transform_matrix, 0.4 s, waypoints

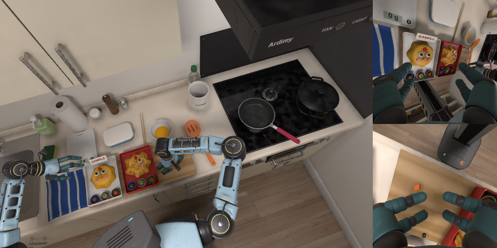R 404 -128 942, -12 -5 -99, -41 91 0, 24, tips 18 -20 109, 19 20 109, -19 21 109, -19 -20 109. L 482 298 1110, 9 -52 -85, 15 -83 53, 86, tips 19 51 131, 19 -51 131, -19 -51 131, -19 51 131. Base. Camera 60 -159 2061, 44 -9 -89, -30 -95 -5
right matrix: -0.905 -0.410 -0.118 0.404 -0.407 0.912 -0.050 -0.128 0.128 0.002 -0.992 0.942; gripper: 0.024; thumb: 0.018 -0.020 0.109; index: 0.019 0.020 0.109; middle: -0.019 0.021 0.109; ring: -0.019 -0.020 0.109
left matrix: 0.984 0.152 0.088 0.482 0.176 -0.834 -0.523 0.298 -0.006 0.531 -0.848 1.110; gripper: 0.086; thumb: 0.019 0.051 0.131; index: 0.019 -0.051 0.131; middle: -0.019 -0.051 0.131; ring: -0.019 0.051 0.131
base: 0.000 0.000 0.000

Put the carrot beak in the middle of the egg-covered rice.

right matrix: -0.894 -0.430 -0.124 0.389 -0.426 0.903 -0.059 -0.184 0.138 0.000 -0.990 0.907; thumb: 0.019 -0.020 0.109; middle: -0.019 0.020 0.109
left matrix: 0.985 0.149 0.091 0.482 0.174 -0.833 -0.526 0.298 -0.003 0.533 -0.846 1.110; gripper: 0.087; thumb: 0.019 0.052 0.131; index: 0.019 -0.052 0.131
